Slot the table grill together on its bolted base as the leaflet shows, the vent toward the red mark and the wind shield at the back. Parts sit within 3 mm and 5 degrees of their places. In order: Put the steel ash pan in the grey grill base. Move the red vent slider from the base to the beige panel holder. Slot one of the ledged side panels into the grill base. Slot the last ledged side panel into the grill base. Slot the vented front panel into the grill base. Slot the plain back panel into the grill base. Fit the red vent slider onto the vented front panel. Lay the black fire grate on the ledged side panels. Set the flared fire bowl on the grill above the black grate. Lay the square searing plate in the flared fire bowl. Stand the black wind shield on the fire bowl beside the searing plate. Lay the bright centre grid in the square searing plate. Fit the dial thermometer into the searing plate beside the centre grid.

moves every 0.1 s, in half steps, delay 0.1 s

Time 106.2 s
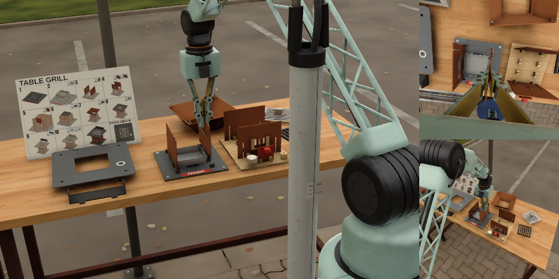C525 R486674675500600500596500527003e530521589

R500514500
R500520500
R502518499
R502514499
R500514500
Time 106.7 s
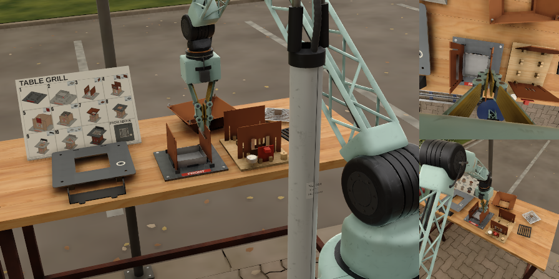C525 R486678675500600500596500527003e529522591

R500516500
R500514500
R500508500
hold
R500502500
hold
R500504500500500500516
hold
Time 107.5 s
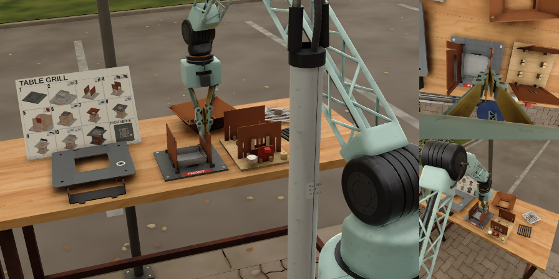C525 R486681675500600500596500527003e529524592

hold
hold
hold
hold
R500476500
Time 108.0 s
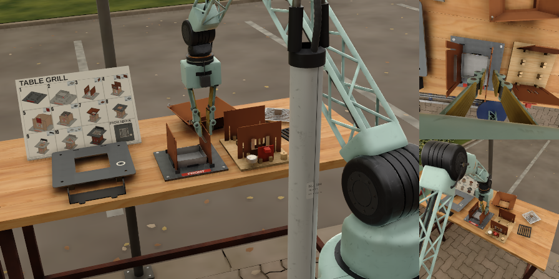C525 R486682675500600500596500527022e529524592

R500452500500498500500
R506438499500490500500
R513442501500478500500
R528454499499470498500
R538462496499464498500
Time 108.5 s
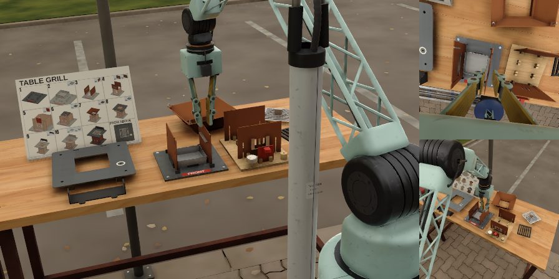C525 R488671675500600501594500534022e531519588

R542474496500460500500
R543480498500460500503
R545482497499460498500
R543484498499460498500
R543488498499460498500
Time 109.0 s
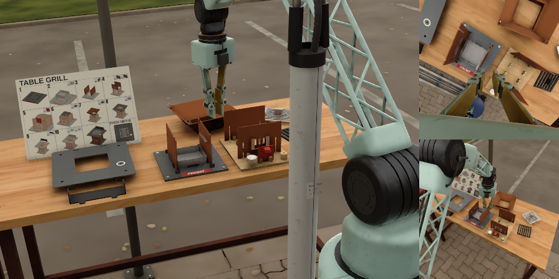C525 R497664674499600501579500561022e538513584

R543490498499462498500
R542490496499462498500
R542490496500462500500
R543494498502460499500
R542496496501460497503
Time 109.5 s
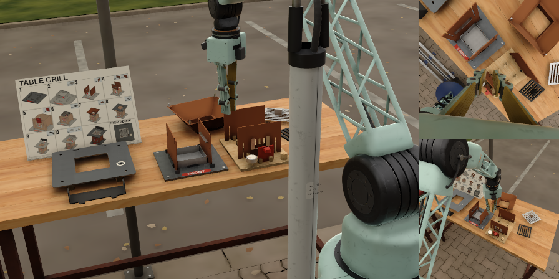C525 R509661673499600501549499587025e545509582

R542494496501460497500
R545496497499462498500
R545500497499462498500
R545502497499460498500
R548502498501460497500
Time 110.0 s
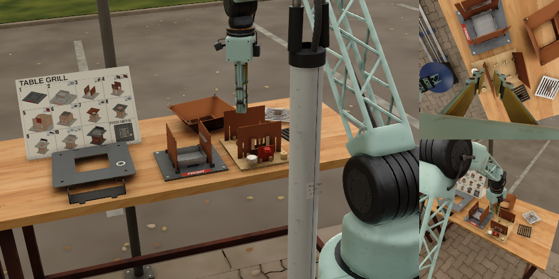C525 R520660673499600502515498599028e551506581

R549508498501462497500
R547518497501462497500
R543526498502462499500
R528532499500472500500
R513532501499486498500
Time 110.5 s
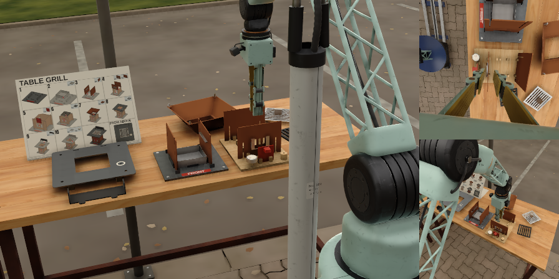C525 R532664672499600503480497598028e557505581

R503526501499494498500
R500516500
R500508500
hold
hold
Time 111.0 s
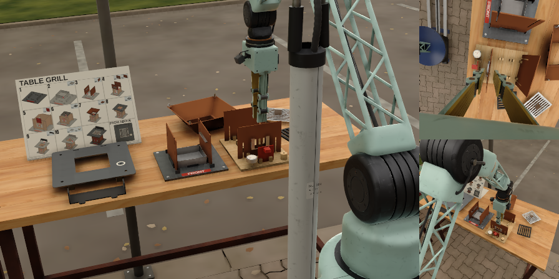C525 R534669672499600502472498596028e557507584

R500500500
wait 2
R500516500
R500532500502502499500
R500542500
R500536500
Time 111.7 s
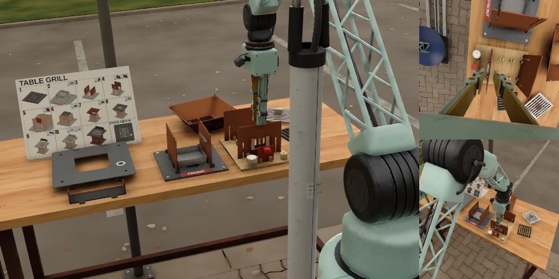C525 R534673672499600502473497596028e557509586

R501532502
R501530502
R500518500
hold
hold
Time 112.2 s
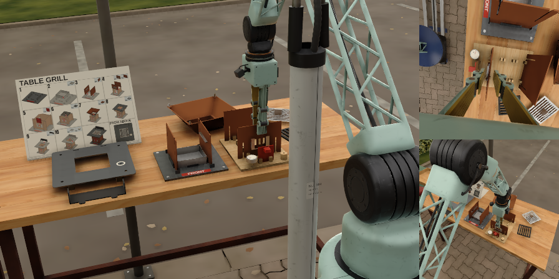C525 R534681672500600503473497596028e556512590

R500500500500500500472
R500500500
hold
hold
hold
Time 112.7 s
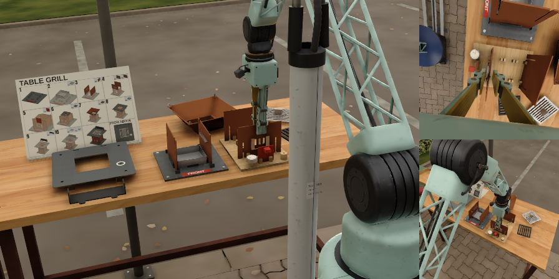C525 R534681672499600503473497596022e556512590

hold
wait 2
R500480500
R500458500
R497434499
R491422500
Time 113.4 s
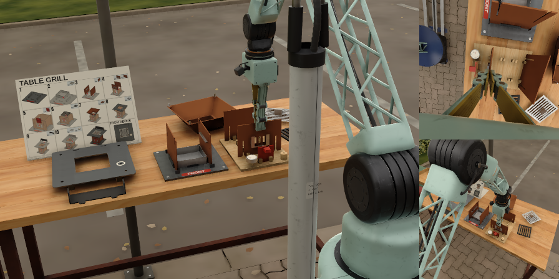C525 R534677672500600503473497596003e556511588

R476412495
R460404489
R444410483497500499500
R430416481
R418428478
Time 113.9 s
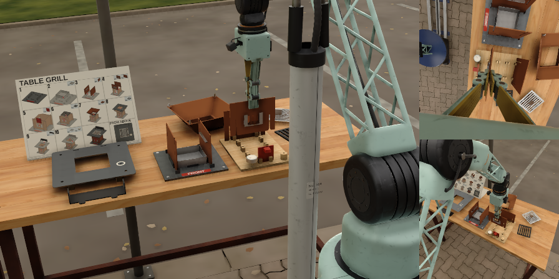C525 R527655670500600503474497596003e555502576

R411436476
R405446474496498502500
R403454473
R400464472
R397474471498500501500
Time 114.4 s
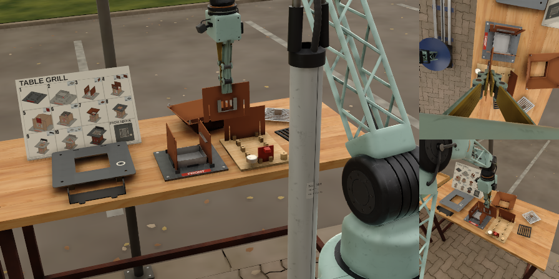C525 R504640664500600501473499596003e546499568

R397490471
R400508472
R423528480
R449542488
R475540494
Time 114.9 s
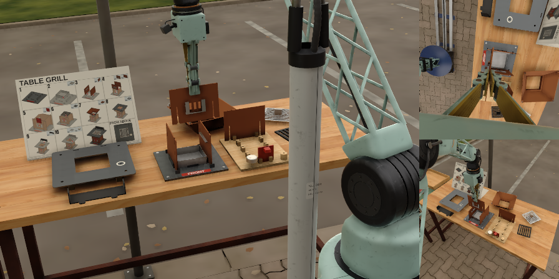C525 R479640657502600501473500596003e533502567

R492532497
R502520499499500503500
R502512499
R500506500
R500504500
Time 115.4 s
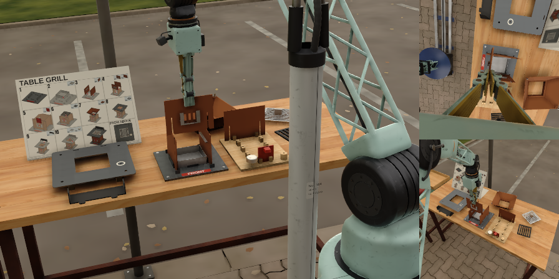C525 R476648656500600500473500596003e530505569

hold
R500500500
R500498500
hold
hold
hold
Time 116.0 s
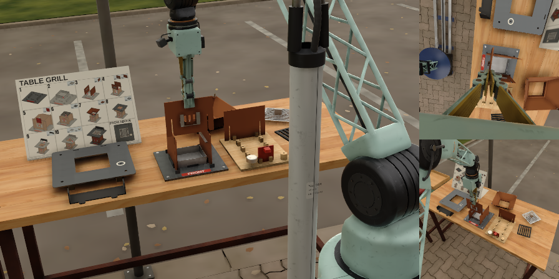C525 R476649656500600500473500596003e530505570

R500506500
R503516501499500498500
R503522501
R500520500
R499522498
R500532500
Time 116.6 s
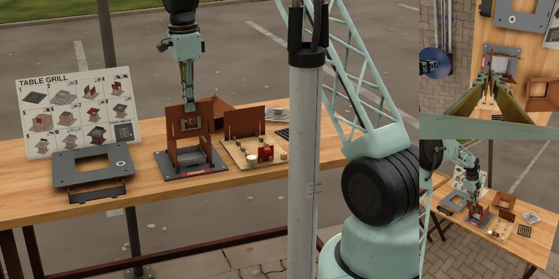C525 R476653657501600499473501596003e529507572

R502546499
R502556499
R500552500
R500544500
R500546500
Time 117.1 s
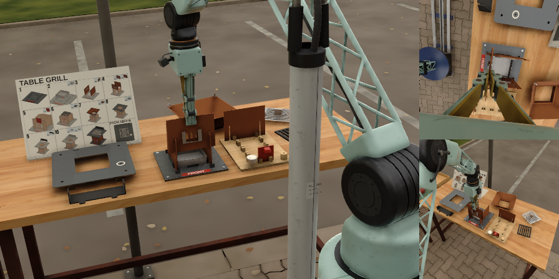C525 R476664657501600499473501596003e526511576

R501556497
R500558500
R500542500
R500528500
R502520499
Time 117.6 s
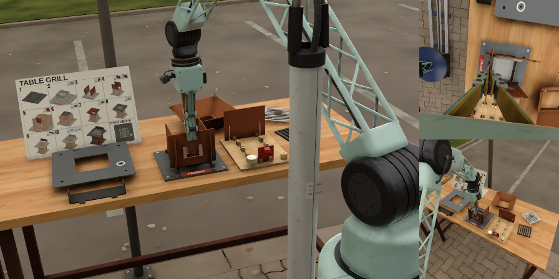C525 R476679657501600499473501596003e523517581

R502510499
hold
hold
R500506500500500500516
hold
hold
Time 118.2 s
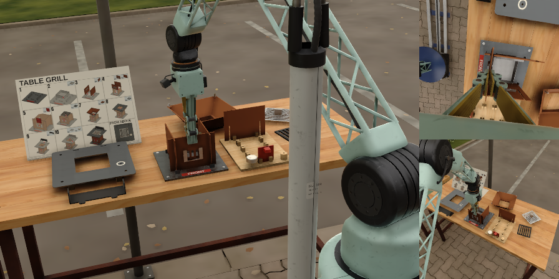C525 R476681657501600500473500596003e522518582

hold
hold
hold
hold
hold
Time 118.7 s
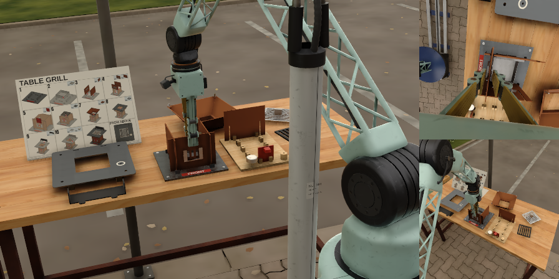C525 R476682657501600500473500596022e522518582

R500476500
R503452501
R511432510
R522436525
R543446551
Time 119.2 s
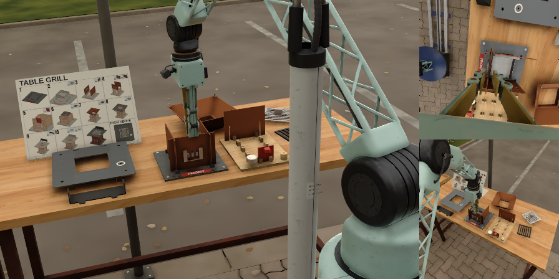C525 R478672658500600500473500596022e525515579

R560454572498500501503
R573470586
R576478587500500500504
R577484588
R577486588
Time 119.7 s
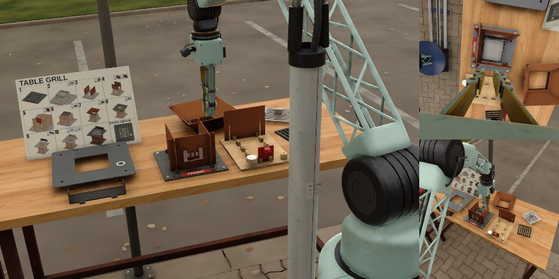C525 R494662677500600499473501596026e535515585

R577492588
R577496588
R577502588
R576510587
R568522579
